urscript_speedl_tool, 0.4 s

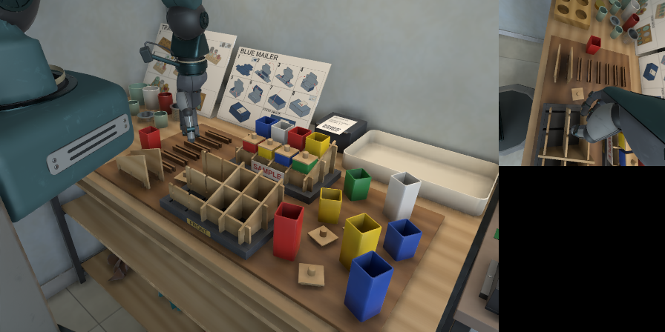R -125 335 685, 13 80 -59, -17 60 78, 11, tips 15 38 124, 23 63 101, 3 66 107. Base. Camera 498, 0 51 86, 100 0 0

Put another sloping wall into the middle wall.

speedl(in_tool([0.146, 0.103, -0.075, 0.01, 0.72, 0.95]), a=5)
rq_move(225)
set_thumb([0.000, 0.000, 0.000])
set_index([0.000, 0.000, 0.000])
set_middle([0.000, 0.000, 0.000])
set_base([0.000, 0.000, 0.000])
